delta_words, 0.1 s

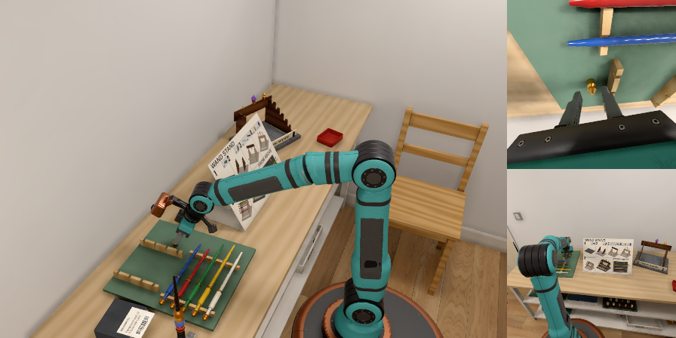R -242 1181 1165, -45 89 8, -18 0 -98, 36. Camera 2004, 1 60 80, 100 -2 0

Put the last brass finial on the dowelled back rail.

R left 12 down 24 away 2
